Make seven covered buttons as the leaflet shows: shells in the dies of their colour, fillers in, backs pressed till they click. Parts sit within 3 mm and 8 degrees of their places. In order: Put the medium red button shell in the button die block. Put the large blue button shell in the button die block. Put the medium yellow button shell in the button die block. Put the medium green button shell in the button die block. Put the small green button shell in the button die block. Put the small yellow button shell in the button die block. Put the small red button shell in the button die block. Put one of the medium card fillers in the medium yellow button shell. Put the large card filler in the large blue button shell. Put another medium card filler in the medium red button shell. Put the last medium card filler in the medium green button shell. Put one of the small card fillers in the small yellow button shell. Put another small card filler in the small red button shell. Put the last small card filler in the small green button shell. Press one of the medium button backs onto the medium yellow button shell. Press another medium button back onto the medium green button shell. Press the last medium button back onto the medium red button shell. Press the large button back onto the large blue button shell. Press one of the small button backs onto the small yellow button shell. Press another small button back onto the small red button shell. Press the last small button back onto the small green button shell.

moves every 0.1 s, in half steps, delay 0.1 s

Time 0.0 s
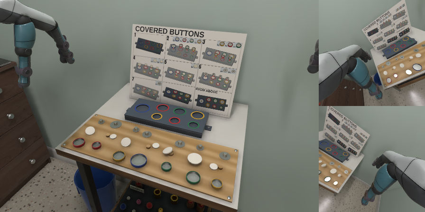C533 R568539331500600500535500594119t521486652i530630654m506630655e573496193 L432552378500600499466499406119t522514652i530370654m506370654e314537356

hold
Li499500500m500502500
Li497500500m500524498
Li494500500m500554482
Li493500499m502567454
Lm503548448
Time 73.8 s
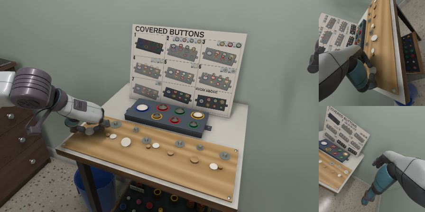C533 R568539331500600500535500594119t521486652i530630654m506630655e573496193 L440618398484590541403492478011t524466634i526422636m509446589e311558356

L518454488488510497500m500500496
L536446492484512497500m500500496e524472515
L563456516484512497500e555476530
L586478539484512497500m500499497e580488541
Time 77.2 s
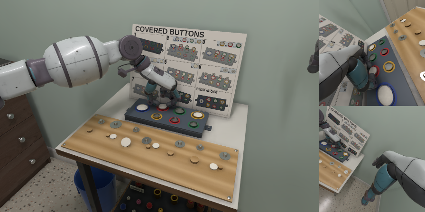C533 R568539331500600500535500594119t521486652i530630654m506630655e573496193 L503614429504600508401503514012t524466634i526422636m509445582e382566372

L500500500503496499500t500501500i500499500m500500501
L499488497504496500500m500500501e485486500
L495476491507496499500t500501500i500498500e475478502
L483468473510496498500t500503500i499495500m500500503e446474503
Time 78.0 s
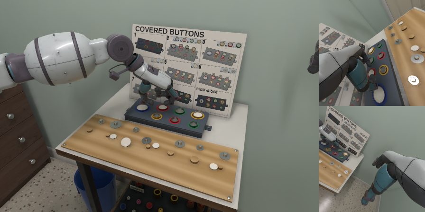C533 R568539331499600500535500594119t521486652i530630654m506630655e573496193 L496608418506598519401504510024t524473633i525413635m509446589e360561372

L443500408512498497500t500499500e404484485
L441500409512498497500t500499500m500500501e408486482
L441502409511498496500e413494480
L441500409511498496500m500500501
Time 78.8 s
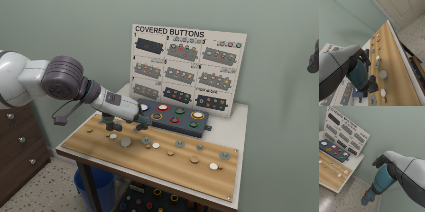C533 R568539331499600500535500594119t521486652i530630654m506630655e573496193 L474609383510592537401509507026t524474633i525410635m509446593e328561364

L492530494507498499500
L500520504
L500512504
L501504503
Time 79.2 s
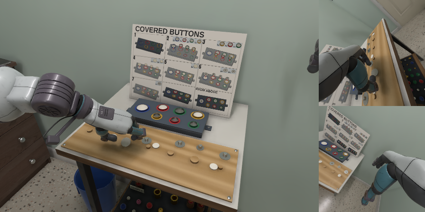C533 R568539331499600500535500594119t521486652i530630654m506630655e573496193 L472615382511591541401509506026t524474633i525410635m509446593e327563363

hold
hold
hold
L502508505t500496500i501503500
L502518510t500495500i501505500
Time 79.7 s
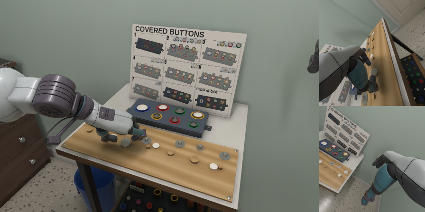C533 R568539331500600500535500594119t521486652i530630654m506630655e573496193 L472615382511591541401509506026t524474633i525410635m509446593e327563364

L502520510t500495500
L501512507i500505500
L501506503t500498500i500505500
L499504502t500498500i501505500
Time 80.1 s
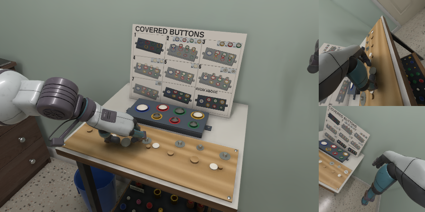C533 R568539331500600500535500594119t521486652i530630654m506630655e573496193 L473618384511591541401509506017t524469634i526416635m509446593e327564364

Lt500498500i501505500
Lt500497499i501505500
Lt500497499i500505500
Lt500501500i499500500
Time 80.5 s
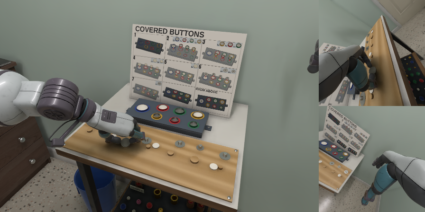C533 R568539331500600500535500594119t521486652i530630654m506630655e573496193 L473618384511591541401509506012t524466633i527422635m509446593e327565364

Lt500498499i500502498m500500498
Lt500497499i501503498m500501496
L501498498498500499500t500496499i501504499
L499486493496502500500m500500496
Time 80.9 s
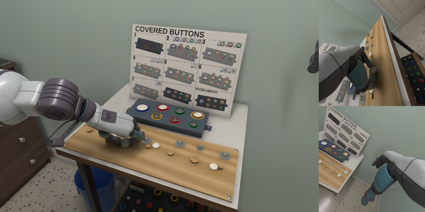C533 R568539331500600500535500594119t521486652i530630654m506630655e573496193 L472618384511591541401509506012t525466634i526422635m509446590e327565364

L499472491492502503500m500500496
L511452496488502503500m500500496
L527442507485504504500m500500496
L552456535482504506500e566466524
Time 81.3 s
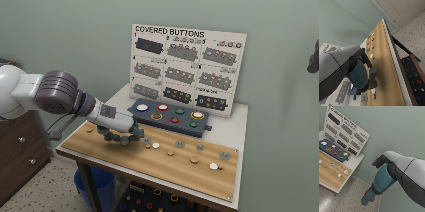C533 R568539331500600500535500594119t521486652i530630654m506630655e573496193 L474612383510593535401508507011t525466634i526422636m509446585e330560365

L575482563482504506500m500499497e588480529
L590498580482504506500e605496530
L591500582482504506500e615506525
L589500582483504504500e618510520
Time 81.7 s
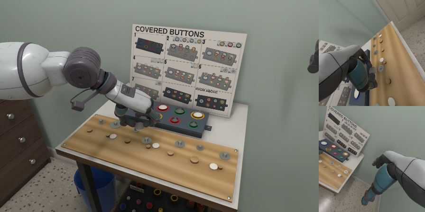C533 R568539331500600500535500594119t521486652i530630654m506630655e573496193 L489608395507597522401505509012t525466634i526422636m509445582e350558371

L587498581485504504500e624510514
L587502581485504504500e631514508
L587502581485504504500e639512501
L580510573485502504500e636510493
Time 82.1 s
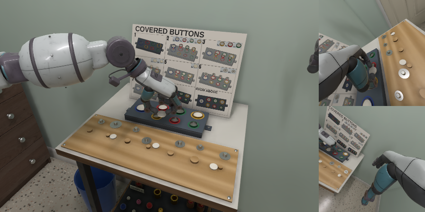C533 R568539331500600500535500594119t521486652i530630654m506630655e573496193 L506608411504599510401503512012t525466634i526422636m509445582e377560373

L565512561487502505500
L542518540489502504500
L523522523493502501500
L508520512
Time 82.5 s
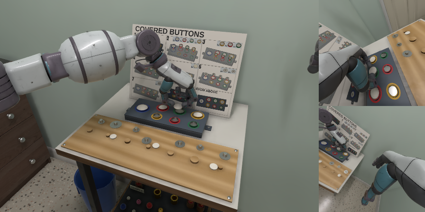C533 R569539331500600500535500594119t521486652i530630654m506630655e573496193 L518610421501600499401501514012t525466634i526422636m509445582e398562370

L502514505
hold
L500502500502500501500
hold
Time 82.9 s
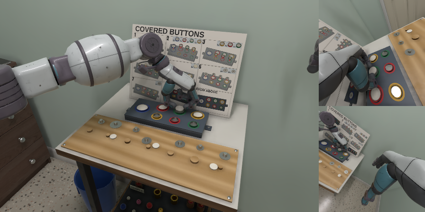C533 R568539331500600500535500594119t521486652i530630654m506630655e573496193 L519613422502600499401502514012t525466634i526422636m509445582e399563370

hold
L499504502503500499500
L499506502503500497500
L500508500504500495500
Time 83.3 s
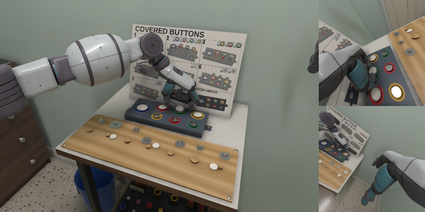C533 R568539331500600500535500594119t521486652i530630654m506630655e573496193 L519613422502600500401502514012t525466634i526422636m509445582e398564370

L500506500504500495500
L500506500
L500506500501500498500
L501504498
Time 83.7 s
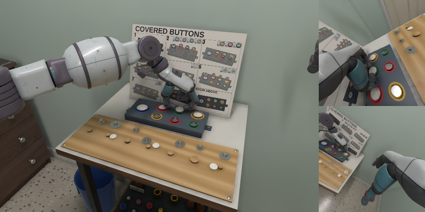C533 R568539331500600500535500594119t521486652i530630654m506630655e573496193 L519614422504600502401504514012t525466634i526422636m509445582e396565370

hold
hold
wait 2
L500502500500496500500t499498499i500504498m500500499
L500500500500492500500t500499500i500501500
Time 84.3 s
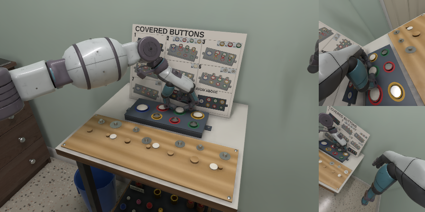C533 R568539331500600500535500594119t521486652i530630654m506630655e573496193 L519615422505600502401504514012t525466634i526422636m509445582e396565370

L496488498500488500500t500501500i500499500m500500501
L491474496500480500500m500500501e468474508
L467466486500472500500t500502500i500498500e434464513
L440468472498466499500t500504500i499494500m500500504e394460513
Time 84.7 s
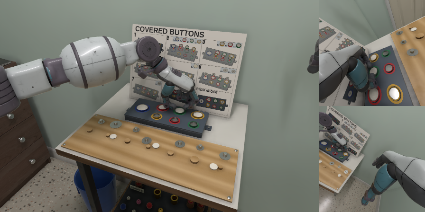C533 R568539331499600500535500594119t521486652i530630654m506630655e573496193 L518612422504600503400504503013t524466634i526421636m509445582e388561372

L411482458498464499500t500504500i499493500m500500507
L398494450497462501500t500502499i499495499m500500507
L393498445497462501500m500500506
L395500444496462500500t500499500m500500504e377468487
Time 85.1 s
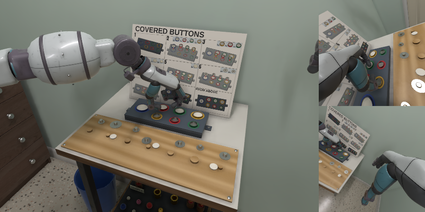C533 R568539331499600500535500594119t521486652i530630654m506630655e573496193 L500608413503600503403503477020t524470633i525414635m509446589e361554372

L395500444496464500500
L395500446496464500500
L393502445496462500500m500500501
L396502449497462503500e406484471
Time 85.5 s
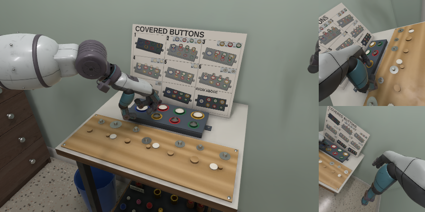C533 R568539331499600500535500594119t521486652i530630654m506630655e573496193 L478609402503600502412504452019t524470634i525414635m509446592e338550367

L409512454497462503500
L429522463497464503500
L456532477497470503500
L480532491497478503500
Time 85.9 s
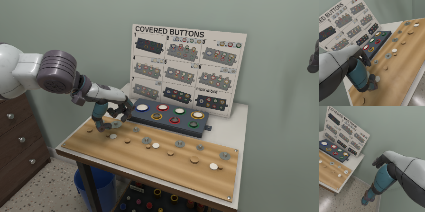C533 R568539331499600500535500594119t521486652i530630654m506630655e573496193 L461611392502600501427502431019t524469634i525414635m509446593e325551363

L494524498497488501500
L500514500499496502500
hold
hold
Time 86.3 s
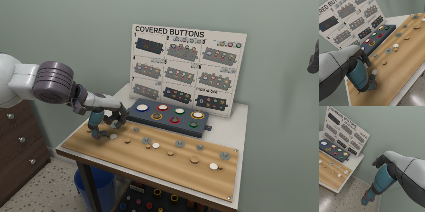C533 R568539331499600500535500594119t521486652i530630654m506630655e573496193 L459616392501600500433501426019t524469634i525414635m509446593e325552363

hold
hold
L501514503t500497500i500503500
L501526503t500495500i501505500
L500528500e504508502
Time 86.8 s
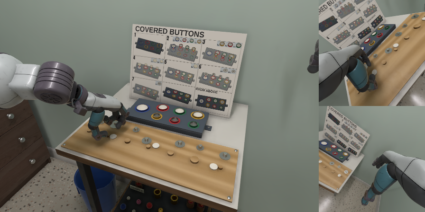C533 R568539331500600500535500594119t521486652i530630654m506630655e573496193 L459617392501600500433501426017t524468634i525416635m509446593e326554363

L500518500i501505500
L500508500i500505500
L500504500t500499499i500505500
Lt500498499i501505500
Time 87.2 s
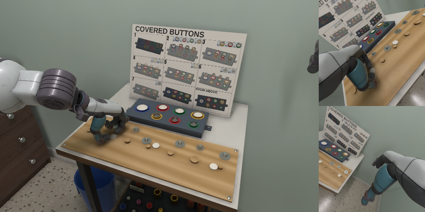C533 R568539331500600500535500594119t521486652i530630654m506630655e573496193 L459620392501600500433501426010t524464634i526422635m509446593e326554363

L500502500t500497500i501505500
Lt500497500i501505500
Lt500496500i500505500
Lt500499499i500501499
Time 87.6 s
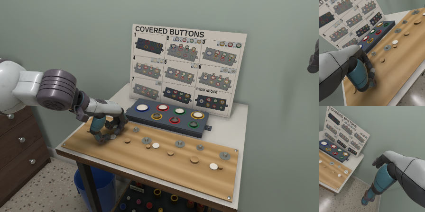C533 R568539331500600500535500594119t521486652i530630654m506630655e573496193 L459621392501600500433501426006t524462634i527427636m509446593e326554363

Lt500497498i500502498m500500496
L500500500
L500488500500508500500t501495499i501504499m500501496
L502472501500516500500m500500496
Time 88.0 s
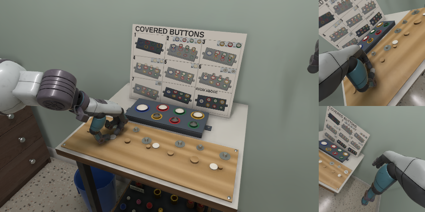C533 R568539331500600500535500594119t521486652i530630654m506630655e573496193 L459621392501600500432501426006t524462633i527427635m509446589e326554363

L508450506500524500500t500496499m500500496
L520440513500530500500i501505498m500500496e504468502
L547450529500534500500m500500496e536474513
L573472544498534499500e566486524
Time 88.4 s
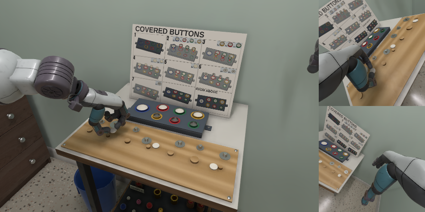C533 R568539331500600500535500594119t521486652i530630654m506630655e573496193 L462611394501600501420501440005t524462634i527427636m509446585e328549364

L588488553498534499500m500499497
L592498555500534500500
L592500555501534498500
L590500554501534498500
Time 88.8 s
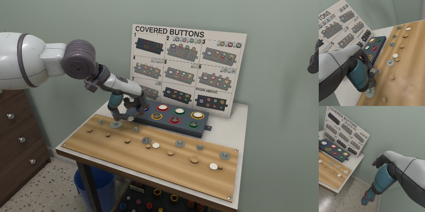C533 R568539331500600500535500594119t521486652i530630654m506630655e573496193 L480608404500600499408500461006t524462634i527427636m509445581e346550370

L579506549501532498500e593524516
L566512539501532498500e580524510
L544520525501526498500
L524522515503520499500
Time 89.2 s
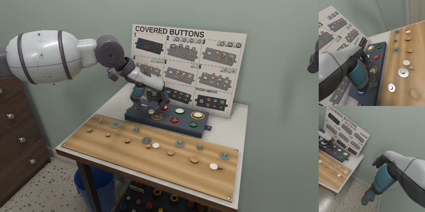C533 R568539331500600500535500594119t521486652i530630654m506630655e573496193 L495610413501600498401501483006t524462634i527427636m509445581e364556373

L510516507503510499500
L501508503
L500504500
hold
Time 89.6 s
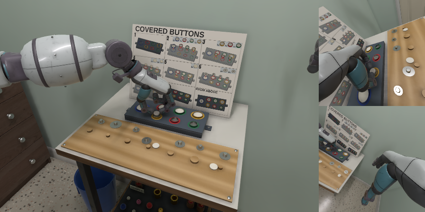C533 R568539331500600500535500594119t521486652i530630654m506630655e573496193 L497613415501600499401501490006t524462634i527427636m509445581e366558373

hold
hold
hold
L500502500
L502506501
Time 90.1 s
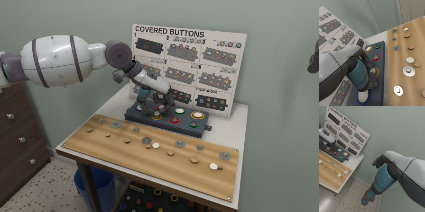C533 R568539331500600500535500594119t521486652i530630654m506630655e573496193 L497613415502600499401501490006t524462634i527427636m509445581e366558373

L502508501
L500508500
L500506500
L500504500
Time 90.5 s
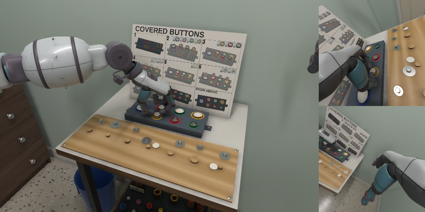C533 R568539331500600500535500594119t521486652i530630654m506630655e573496193 L497614415502600499401501490006t524462634i527427636m509445581e366559373

L500502500
hold
hold
hold
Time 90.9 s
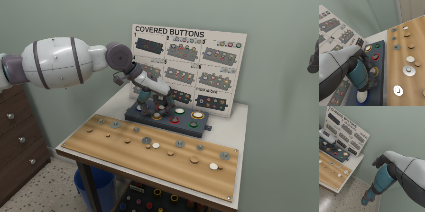C533 R568539331500600500535500594119t521486652i530630654m506630655e573496193 L498615415502600499401501490006t524462634i527427636m509445581e366559373

L500502500500498500500t500498499i500502499
L500500500500494500500t500499500i500501500
L498494499500486500500t500501500i500499500
L498486499500478500500
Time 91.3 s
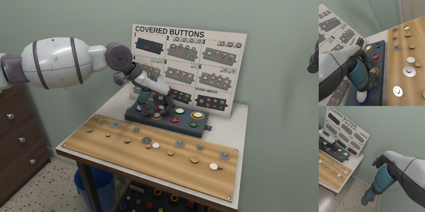C533 R568539331500600500535500594119t521486652i530630654m506630655e573496193 L497614415501600499401501485006t524463634i527427636m509445581e365558373

L497474492500470500500t500502500i500498500e481460498
L498468480500464500500t500504500i499494500m500501505e479452498
L497474462500462500500t500506500i498491499m500500507e480448496
L498484449500462500500t500507499i498490499m500501509e480460496
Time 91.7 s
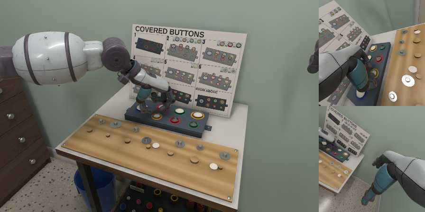C533 R568539331499600500535500594119t521486652i530630654m506630655e573496193 L497609411501600499407501462013t524466634i526421636m509446585e361550372

L496492444500460500500t500504500m500500507e486464496
L495500441500460500500t500501500
L497496442500460500500
L497500440499460502500
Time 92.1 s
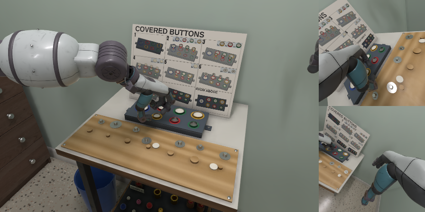C533 R568539331499600500535500594119t521486652i530630654m506630655e573496193 L496608399502600500422502438019t524470634i525415635m509446592e359544371

L497500440499460502500m500500501
L497502440499460502500e526484500
L497506442499460502500e530480500
L498514445499460502500
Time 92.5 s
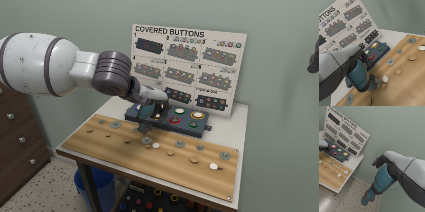C533 R568539331500600500535500594119t521486652i530630654m506630655e573496193 L495609387501600500442501418019t524470634i525414635m509446593e363541372

L499522456499460502500
L500530470499462502500
L501528483499468502500
L499522493499476502500
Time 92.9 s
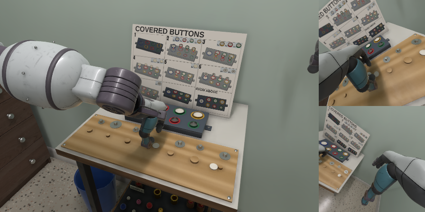C533 R568539331500600500535500594119t521486652i530630654m506630655e573496193 L495613380501600501465501406019t524470634i525414635m509446593e371543372

L499514497
hold
L500502500
hold
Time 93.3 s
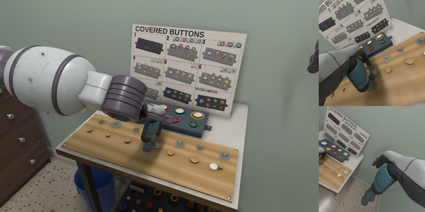C533 R568539331500600500535500594119t521486652i530630654m506630655e573496193 L495615380500600500470500405019t524470634i525414635m509446593e373544372

hold
L500514500t500496500i500503500e504500500
L500526500t500495500i500505500e502506501
L500528500
L500520500i500505500
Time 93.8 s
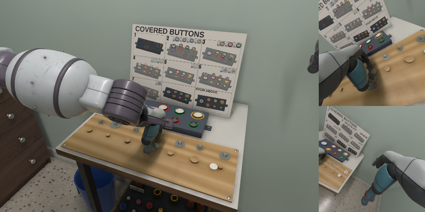C533 R568539331500600500535500594119t521486652i530630654m506630655e573496193 L495619380500600500470500405013t524465634i526419635m509446593e373545372

L500510500i500505500
L500504500t500499500i501505500
Lt500498500i501505500
L500502500t500497500i500505500
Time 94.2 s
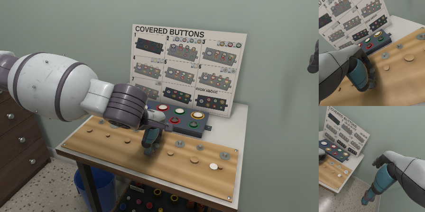C533 R568539331500600500535500594119t521486652i530630654m506630655e573496193 L495621380500600500470500405008t524464634i527424635m509446593e373546372

Lt500496499i500505500
Lt500496499i500505500
Lt500499499i500501499
Lt501497498i501503498m500500497
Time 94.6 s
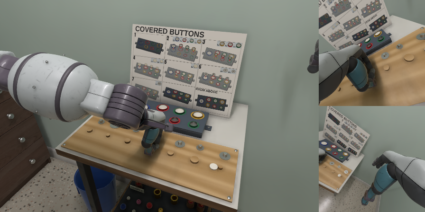C533 R568539331500600500535500594119t521486652i530630654m506630655e573496193 L495620380500600500470500405006t524462634i527427636m509446593e373546372

L500500500m500501496
L500492500500508500500t501495498i501505498
L499484502500520500500m500500496
L501470503500530500500m500500496
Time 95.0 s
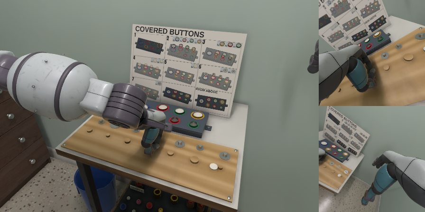C533 R568539331499600500535500594119t521486652i530630654m506630655e573496193 L495619380500600500464500407005t524463633i527427636m509446588e371545372

L502460505501536498500m500500496e462478497
L510454513501540498500m500500496e465472496
L514456523500542500500
L523466538500540500500m500499497
